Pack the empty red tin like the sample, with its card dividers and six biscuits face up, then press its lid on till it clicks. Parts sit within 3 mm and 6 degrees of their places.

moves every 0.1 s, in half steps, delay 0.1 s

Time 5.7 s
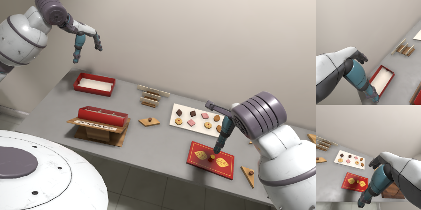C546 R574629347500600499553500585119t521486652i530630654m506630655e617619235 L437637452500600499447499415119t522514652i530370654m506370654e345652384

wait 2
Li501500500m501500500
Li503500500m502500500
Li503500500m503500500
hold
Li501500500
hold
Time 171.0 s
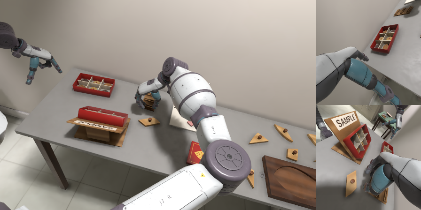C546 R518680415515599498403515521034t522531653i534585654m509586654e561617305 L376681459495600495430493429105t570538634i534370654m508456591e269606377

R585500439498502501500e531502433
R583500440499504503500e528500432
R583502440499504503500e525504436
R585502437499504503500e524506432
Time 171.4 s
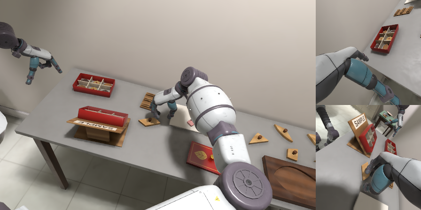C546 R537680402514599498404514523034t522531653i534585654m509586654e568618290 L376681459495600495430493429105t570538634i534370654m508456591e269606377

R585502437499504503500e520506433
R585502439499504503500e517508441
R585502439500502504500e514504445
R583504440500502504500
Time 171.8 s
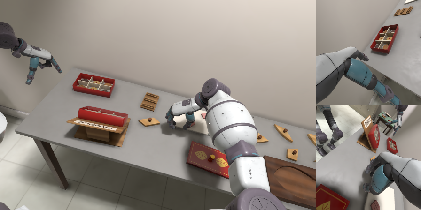C546 R553680390512599498404512525034t522531653i534585654m509586654e571619279 L376681459495600495430493429105t570538634i534370654m508456591e269606377

R583502440500504504500
R585506439500504506500e508508451
R585506439500504506500e506504452
R583504440500504506500e505506459
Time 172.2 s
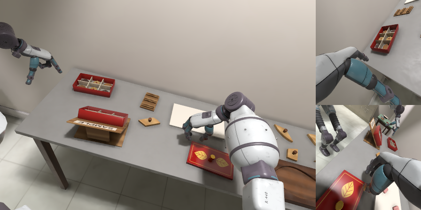C546 R571681376507600498404507527034t522531653i534585654m509586654e573621267 L376681459495600495430493429105t570538634i534370654m508456591e269606377

R577504445500502506500e503508471
R567504453500502506500e501504476
R550506464500502504500
R534502477501502502500
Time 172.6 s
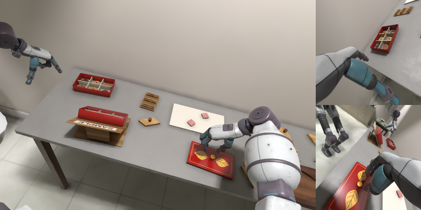C546 R589683363501600500405501530034t522531653i534585654m509586654e574623258 L376681459495600495430493429105t570538634i534370654m508456591e269606377

R517500489
hold
hold
hold
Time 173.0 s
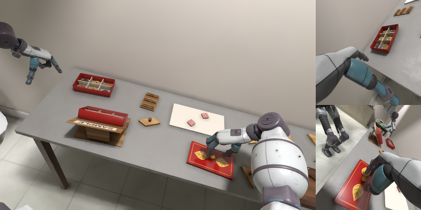C546 R592683361500600500405500531034t522531653i534585654m509586654e574623257 L376681459495600495430492429105t570538634i534370654m508456591e269606377

R495510498
R490522496
R491532495
R494534496
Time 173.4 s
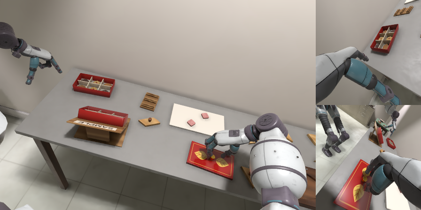C546 R591686360501600500405501530034t522531653i534585654m509586654e574625256 L376681459495600495430492429105t570538634i534370654m508456591e269606377

R496530500
R498522501
R500512500
hold
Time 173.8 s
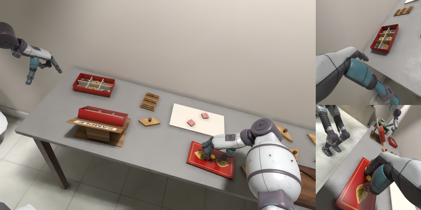C546 R590692360501600500405501530034t522531653i534585654m509586654e574627256 L376681459494600495430492429105t570538634i534370654m508456591e269606377

hold
Rt500501500i500499500m500498500
Rt500505500i500496500m500495500
hold
Ri500496500m500495500
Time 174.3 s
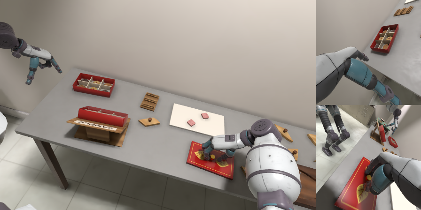C546 R590692360501600500405501530029t522534653i534583654m509583654e574627256 L376681459494600495430492429105t570538634i534370654m508456591e269606377

Rt500503500i500496500m500495500
Ri500496500m500495500
Rt500503500i500496500m500495500
Rt500503500i500496500m500495500
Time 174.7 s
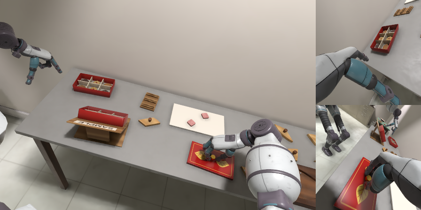C546 R590692360501600500405501530020t522537653i534578654m509577655e574627256 L376681459494600495430492429105t570538634i534370654m508456591e269606377

Rt499503500i500496500m500495500
Rt499503500i500496500m500494500
Rt500499500i500496500m500500499
Rt500499500i500495500m500501499
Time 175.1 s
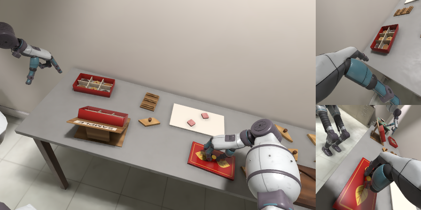C546 R590692360501600500405501530015t522539653i534574654m509573655e574627256 L376681459494600495430492429105t570538634i534370654m508456591e269606377

Rt500502500i499500500m500498499
Rt501515496i499496498m499492497
Rt502523493i498493497m499488496
Rt502525492i498490496m499488495
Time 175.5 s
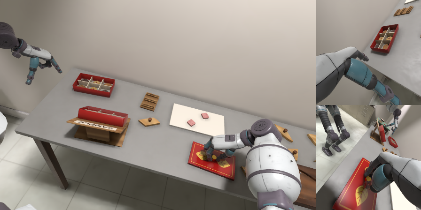C546 R590692360501600500405501530013t521539653i533573654m509572654e574627256 L376681459494600495430492429105t570538634i534370654m508456591e269606377

Rt502525492i498489496m499488495
R500498500i498488496m499487495
R500494500t502525491m499487494e501490502
R500480500
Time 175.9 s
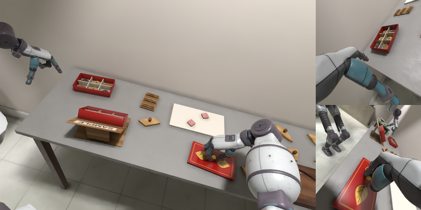C546 R590692360500600500405501530010t522541653i534572654m508571655e574626256 L376681459494600495430492429105t570538634i534370654m508456591e269606377

R498460501
R496436502t502527490i498487495m500486494
R491420504t502530488i497485494m500485492e501472502
R460426512498498501500t503533486i497483493m499483491e499470498
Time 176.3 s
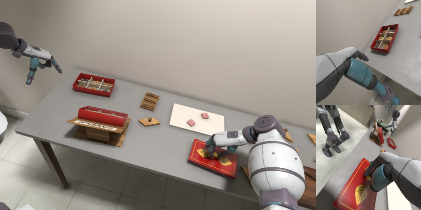C546 R590684360501600500405501530010t522542653i534572654m508571654e574624256 L376681459494600495430492429105t570538634i534370654m508456591e269606377

R428440519498496501500e500478500
R409454526500494500500e500486504
R404458531501494502500e499486507
R403466527e500490515
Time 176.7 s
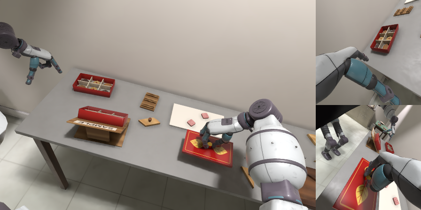C546 R574668365501600500404501527007t522543652i535572654m507569653e574618256 L376681459494600495430492429105t570538634i534370654m508456591e269606377

R404466529501496502500e499486518
R404466535501494502500e497488525
R404470539501494502500e496486538
R405476548e494488550
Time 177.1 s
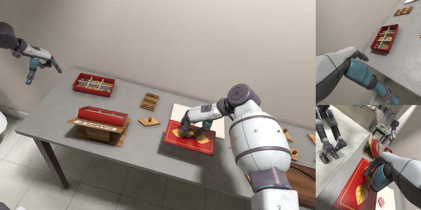C546 R555662371501600500403501524007t522543652i535573654m507569653e574615260 L376681459494600495430492429105t570538634i534370654m508456591e269606377

R410476554501496502500e492490559
R415484561501496502500e489490567
R417488566501496502500t502531487i495482493m501486493e484490578
R421492571500496500500e481490579
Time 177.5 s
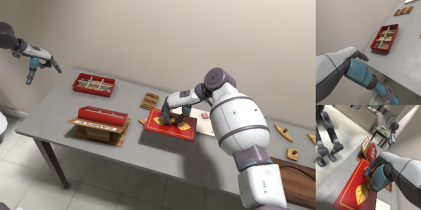C546 R536657382500600499402500521007t522543652i535573654m507569653e572613273 L376681459494600495430492429105t570538634i534370654m508456591e269606377

R425498576500496500500e476494588
R430502583503496501500e472500589
R433504584503496501500e467500589
R435508583t499532487i496480492m499487494e463500589
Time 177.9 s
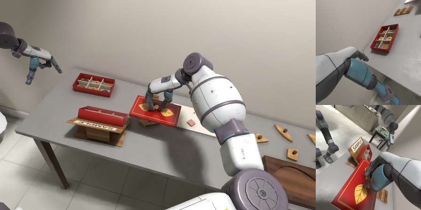C546 R517657401500600499402500518008t524543653i534574655m509568653e565611297 L376681459494600495430492429105t570538634i534370654m508456591e269606377

R432508582502498499500e458500588
R428514577502496499500e455504585
R425516574e453504580
R424518572503498501500e450506579
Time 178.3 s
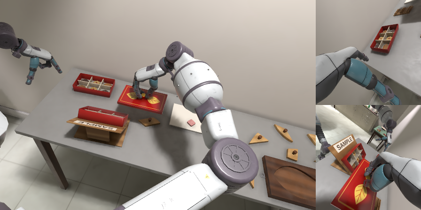C546 R504659417500600499401501515008t524542653i534574655m509568654e557612311 L376681459494600495430492429105t570538634i534370654m508456591e269606377

R422520569e448504573
R419522566502498499500e445506570
R417522562502498499500e442510569
R416530558t498532487m499488494e442518565
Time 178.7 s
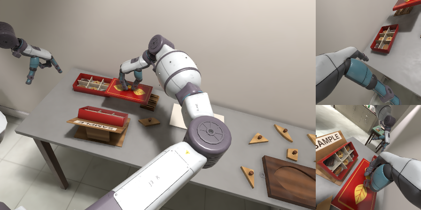C546 R484664434500600499401500513008t524542653i534574655m509568654e542613332 L376681459494600495430492429105t570538634i534370654m508456591e269606377

R413528557502498499500e437510563
R412530554e434510560
R411528552e434516555
R410530550e432518551
